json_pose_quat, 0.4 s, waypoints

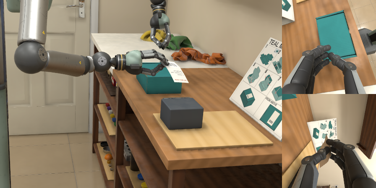R 518 -276 1059, 100 -8 -1, 1 -4 100, 0, tips 0 -6 144, 23 2 145, 0 9 146, -23 4 146. L 627 92 1046, -3 -53 -85, -93 31 -17, 0, tips 0 6 145, 23 -4 146, 0 -8 147, -23 -4 146. Base. Camera -8 -1859 1489, 26 91 -32, 97 -25 5
{"right": {"position": [0.518, -0.276, 1.059], "rotation": [0.509, 0.533, 0.470, 0.486], "gripper": 0.000, "thumb": [0.000, -0.006, 0.144], "index": [0.023, 0.002, 0.145], "middle": [0.000, 0.009, 0.146], "ring": [-0.023, 0.004, 0.146]}, "left": {"position": [0.627, 0.092, 1.046], "rotation": [0.168, 0.543, -0.793, 0.221], "gripper": 0.000, "thumb": [0.000, 0.006, 0.145], "index": [0.023, -0.004, 0.146], "middle": [0.000, -0.008, 0.147], "ring": [-0.023, -0.004, 0.146]}, "base": [0.000, 0.000, 0.000]}

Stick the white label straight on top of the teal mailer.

{"right": {"position": [0.532, -0.211, 1.059], "rotation": [0.417, 0.435, 0.559, 0.569], "thumb": [0.000, -0.002, 0.141], "middle": [0.000, 0.005, 0.145], "ring": [-0.023, 0.002, 0.145]}, "left": {"thumb": [0.000, 0.004, 0.143], "index": [0.023, -0.005, 0.146], "middle": [0.000, -0.004, 0.146]}}
